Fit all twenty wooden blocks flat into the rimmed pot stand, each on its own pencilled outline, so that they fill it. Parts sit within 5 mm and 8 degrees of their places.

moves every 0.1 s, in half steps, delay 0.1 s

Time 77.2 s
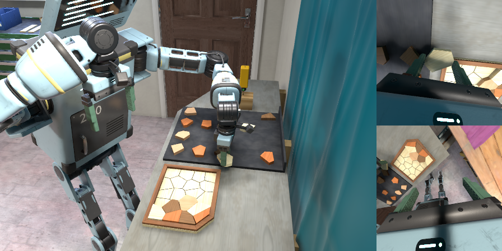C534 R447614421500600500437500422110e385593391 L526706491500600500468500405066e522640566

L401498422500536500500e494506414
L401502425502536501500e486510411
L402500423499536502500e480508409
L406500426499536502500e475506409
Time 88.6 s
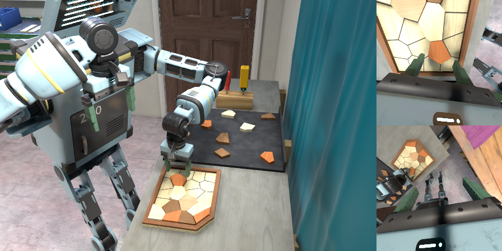C534 R447614421500600500437500422110e385593391 L483708477499600500407499538071e520641544

L575496577502484501500e514484599
L583502586501484498500e506488611
L588500589501484498500e498486615
L587500591502482501500e488486611
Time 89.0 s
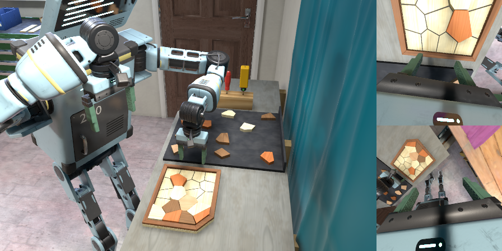C534 R447615421500600500437500422110e385593391 L499706493499600500404499527079e522637564

L589502595502482501500e482486606
L590498591501484498500
L589500592501484498500
L587500591501482498500
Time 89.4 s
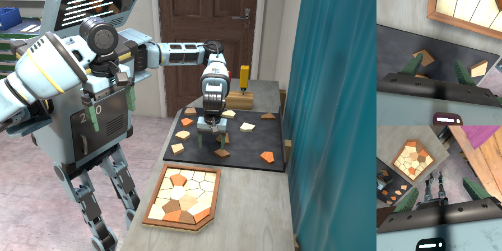C534 R447615421500600500437500422110e384593391 L520706516499600500401499513079e517634593

L589500592501482498500
L589500592501484498500
L590500591503484500500
L588502589503482500500
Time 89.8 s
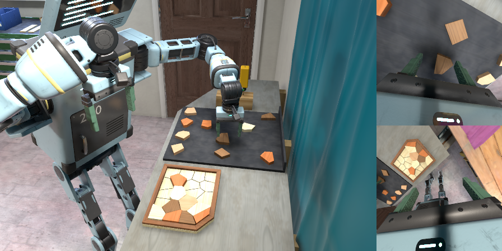C534 R447614421500600500437500422110e384593391 L537705535499600501400499501079e512632603

L587502591501482498500
L587500591501484498500e490490517
L587502591501484498500
L589504592501482498500
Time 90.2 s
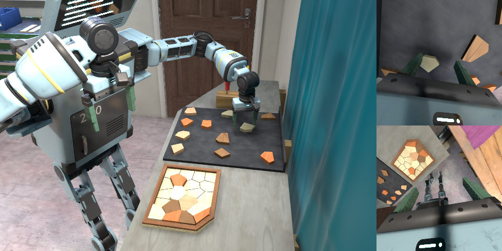C534 R447614421500600500437500422110e385593391 L556706555499600501401499488079e508631609

L589510592501482498500
L587518591501484498500
L579520582501486498500
L566518568501486498500
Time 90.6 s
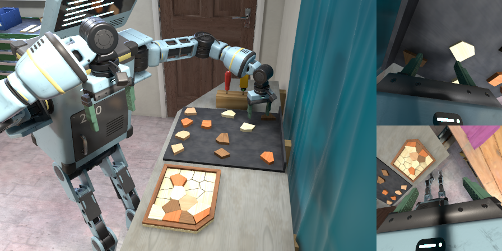C534 R447614421500600500437500422110e385593391 L576708575499600501403500475079e510632606

L549514548501490498500
L528510526501494498500
L512504511
hold
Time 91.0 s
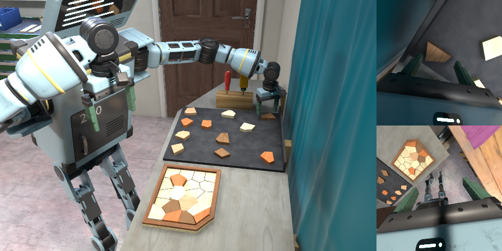C534 R447614421500600500437500422110e385593391 L587711587500600501405500468079e514636598

hold
hold
L502516494497502500500
L503528490493504500500
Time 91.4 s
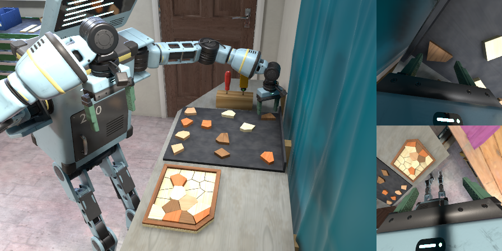C534 R447614421500600500437500422110e385593391 L587712587500600501405500468079e514637598

L502528491
L501518498e503502490
hold
hold
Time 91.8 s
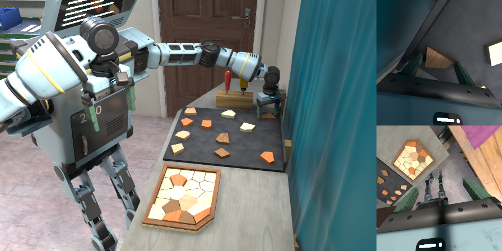C534 R447614421500600500437500422110e385593391 L588716586500600498405500469079e515638596

hold
L501500498500500500483
hold
hold
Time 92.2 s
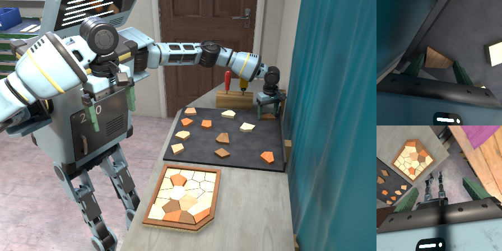C534 R447614421500600500437500422110e384593391 L588716586500600498405500469066e515638596

hold
hold
L500500500500500500495
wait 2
L500478500
L498454499
L488448489500506500500
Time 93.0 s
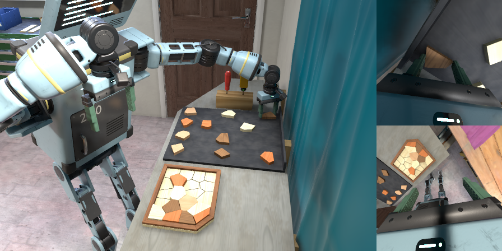C534 R447614421500600500437500422110e384593391 L588713586500600498405500469066e515637596

L473458475500512500500
L451476455500522500500
L431492435500532500500
L416500419500536500500
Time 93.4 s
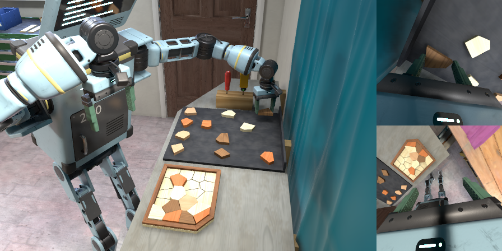C534 R447614421500600500437500422110e384593391 L579706578501600499402501482066e511632604

L406500411499538502500
L401500408499540502500
L401500408500540500500
L401502405500540500500e506496492
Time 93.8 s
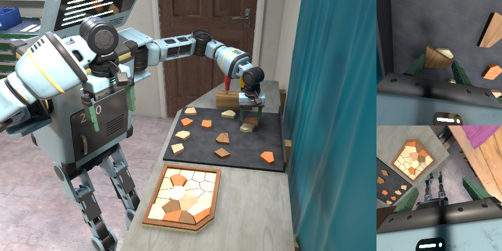C534 R447614421500600500437500422110e384593391 L559705559501600499401501512066e507631611

L403502406499540502500e514496481
L401500405500542503500
L403500406500540503500
L403500406499540502500
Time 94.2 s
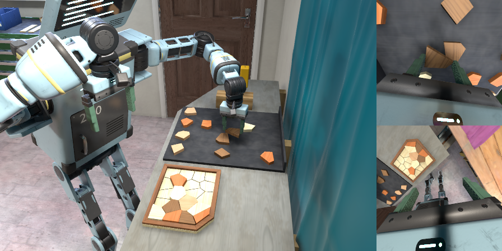C534 R447615421500600500437500422110e385593391 L537706538501600499409501542066e509631608

L401500408500540500500
L403500406500540500500e536508424
L403500406500540500500e535508412
L403500406500540500500e532512402
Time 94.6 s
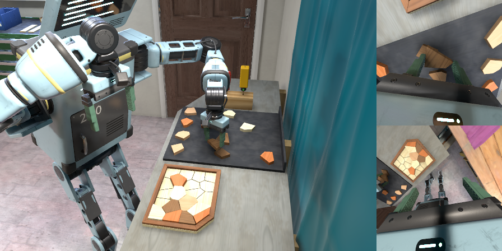C534 R447614421500600500437500422110e385593391 L516706517501600499426501567066e516634594

L401500408499540502500e525514392
L403500409499540502500e518514384
L401498408500540500500e509514373
L403500409500538500500e499514370
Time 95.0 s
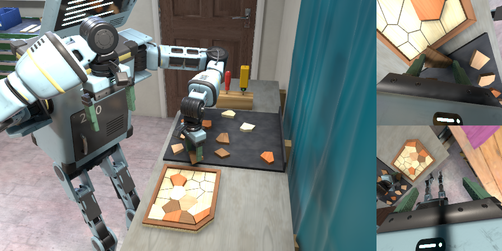C534 R447614421500600500437500422110e385593391 L495706496500600499450501587066e522636570

L406500411500538500500e487510372
L416502421500534500500
L433506436498528499500
L457510461497518500500
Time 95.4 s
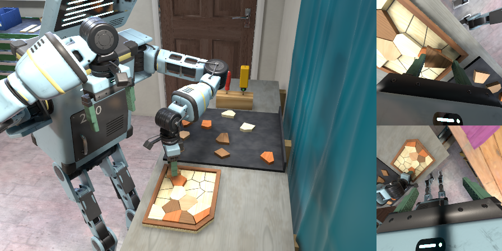C534 R447614421500600500437500422110e385593391 L476706478501600500476500597066e520639542

L479516482499508502500
L492516494
L498514499
L501508498
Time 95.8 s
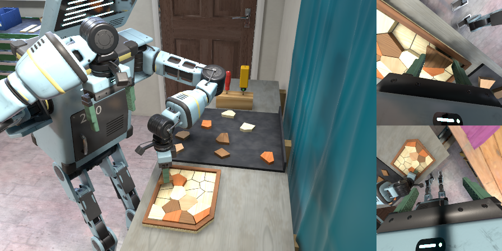C534 R447614421500600500437500422110e385593391 L471709474500600499481501598066e517642534

L501504498
hold
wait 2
L499506502500502500500
L498512503
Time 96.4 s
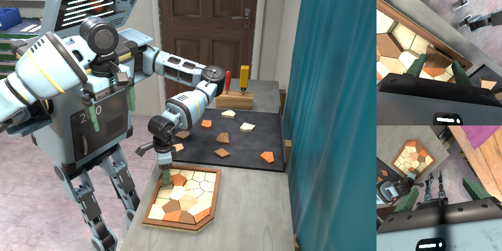C534 R447614421500600500437500422110e385593391 L471710474500600499481501598066e517642534

L498514503500502500500
L500514500
L503510500
L503506500
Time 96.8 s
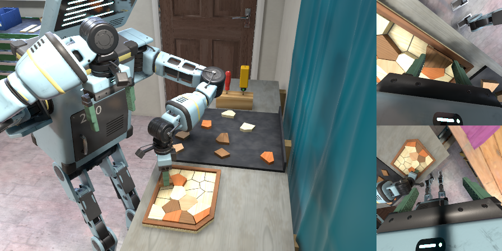C534 R447614421500600500437500422110e385593391 L471713474500600499483501598066e516644534

L503508500
L500514500
L499512502
L497508500
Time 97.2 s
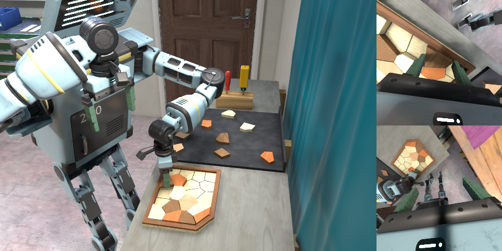C534 R447614421500600500437500422110e385593391 L471716474500600499483501598066e516646534

hold
hold
hold
L500502500500500500510
L500502500500500500506
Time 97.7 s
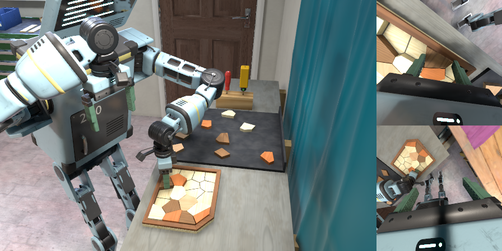C534 R447614421500600500437500422110e385593391 L471716474500600500483500598066e516646534

hold
hold
L500486500
L500462500
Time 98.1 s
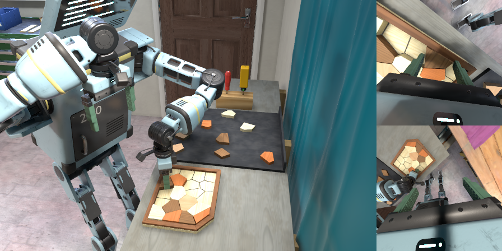C534 R447614421500600500437500422110e385593391 L471716474500600500483500598072e516646534

L505450506500494500500
L512452521500486500500e514468525
L527466545499470502492e519474551
L545484570499452502500
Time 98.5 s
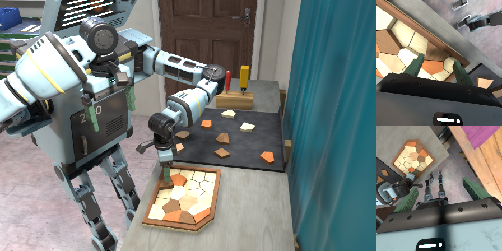C534 R447614421500600500437500422110e385593391 L472707476500600499478501597072e518641536

L556498593502438501500
L563498603502434501500
L567500608500432500500
L568500610500432500500
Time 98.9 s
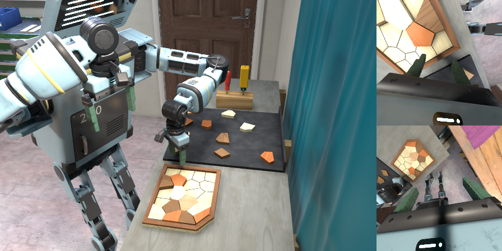C534 R447614421500600500437500422110e385593391 L484705495500600499439501579064e522639560

L568500610502432501500
L568502610502432501500e461476638
L567502608500432500500
L568500610500432500500
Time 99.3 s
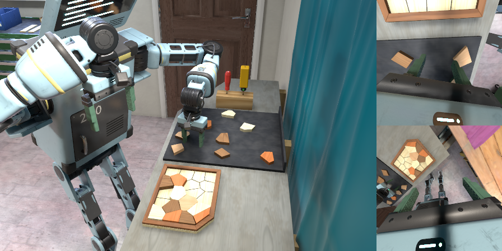C534 R447614421500600500437500422110e384593391 L500705523500600499405500531064e513634600

L567500611502432501500
L567500611502432501500
L568500610500432500500
L568500610500432500500
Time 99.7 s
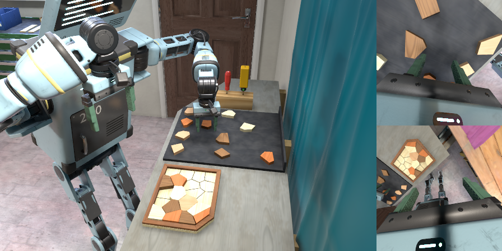C534 R447614421500600500437500422110e384593391 L513705544500600499401500485064e501630618

L568504610500432500500
L568508610500432500500e450492541
L567514608500434500500
L567524608500434500500
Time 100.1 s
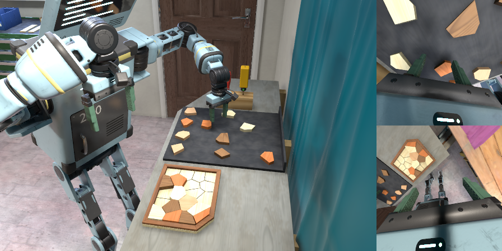C534 R447614421500600500437500422110e384593391 L528706569500600498422499437064e488627630

L560528601502438501500
L552524585502448501500
L538518560500462500500
L521510533501480498500
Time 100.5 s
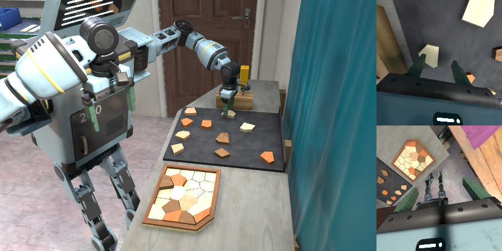C534 R447614421500600500437500422110e384593391 L541711590500600498459498409064e484626632

L508504513501492498500
L502502504
hold
hold
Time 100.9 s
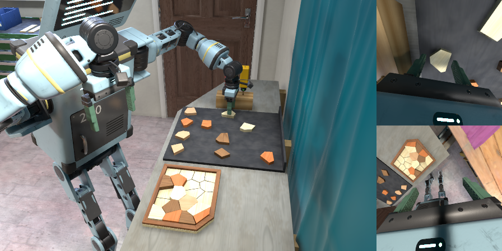C534 R447614421500600500437500422110e384592391 L544712595500600498468498405064e485626632

hold
L498508499502498501500
L497518498503498500500
L498520499
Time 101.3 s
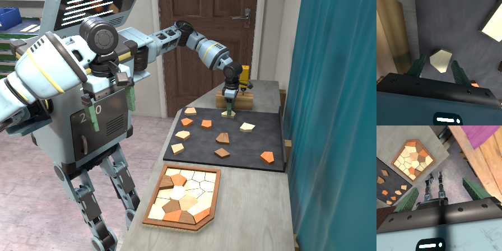C534 R447614421500600500437500422110e384592391 L543714595500600499469499405064e485626632

L500514500
hold
L500502500502500501500
L500502500502500501483
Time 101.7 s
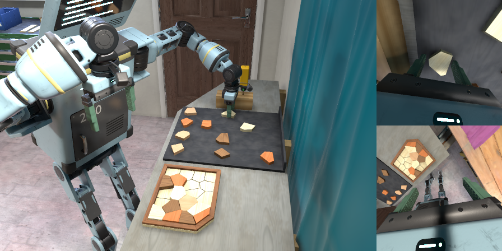C534 R447614421500600500437500422110e384592391 L543716595500600500469500405064e486626631

hold
hold
hold
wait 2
L500478500
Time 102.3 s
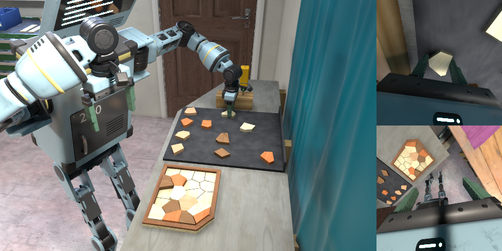C534 R447614421500600500437500422110e384592391 L543716595500600500469500405052e486626631

L498458499
L493454485500498500500
L486464465500494500500
L477478433500490500500
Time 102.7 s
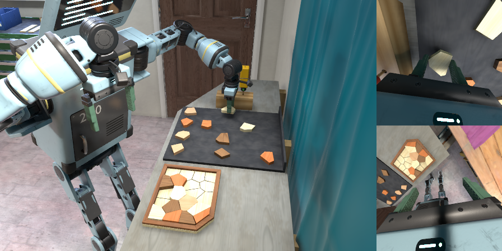C534 R447614421500600500437500422110e384592391 L542708593500600500470500405052e484625632

L465492405499488502500
L458498388499488502500
L453500379500486500500
L449500376500484500500
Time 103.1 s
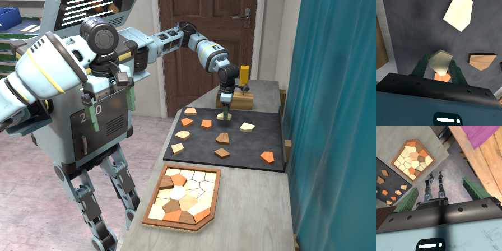C534 R447614421500600500437500422110e384592391 L535706571500600500479500402052e489626629

L452500376497484500500
L452500376499484502500
L451500375499486502500e569518416
L450500372499486502500
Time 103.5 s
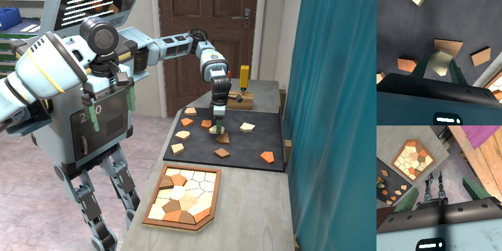C534 R447614421500600500437500422110e384592391 L524707543499600500491500400052e502631616

L453498374498484499500
L451500375500484500500
L451500377499484502500e544518379
L451500375499484502500e536514373
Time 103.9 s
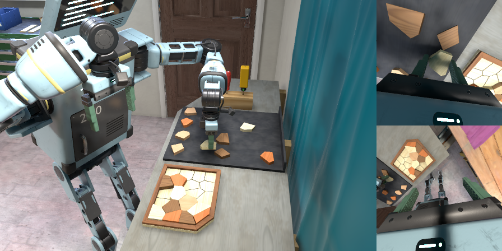C534 R447614421500600500437500422110e385593391 L512707512499600501504501400052e519636586

L451500375498486499500e523516371
L451500377498486499500e510518371
L451498380497486500500e501514374
L458504398499488502500e492514392
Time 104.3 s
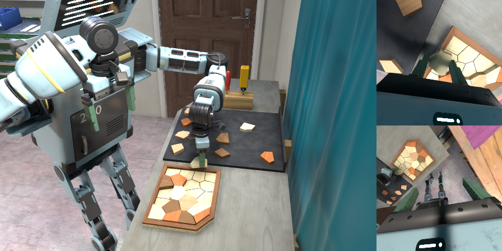C534 R447614421500600500437500422110e384592391 L503706488499600500514500401052e522639564

L469506418500490500500e487512416
L481510449498494499500
L489516477
L496516492
